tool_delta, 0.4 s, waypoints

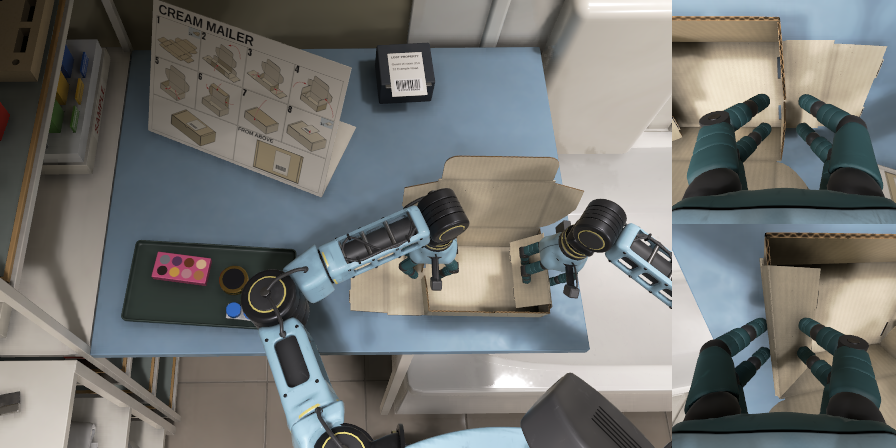R 392 1237 464, -19 98 1, -98 -19 4, 31, tips 19 -24 131, 19 23 132, -19 23 132, -19 -24 131. L 172 1216 468, 0 100 0, -100 0 2, 29, tips 19 23 131, 19 -23 131, -19 -23 131, -19 23 131. Base. Camera 2159, 0 91 41, 100 0 0

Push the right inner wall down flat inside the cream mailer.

R500499506501501500485t500502499i500499500m500497499r500502500 L499499539500500500499t500500500i500500500m500500500r500500500 B500500500
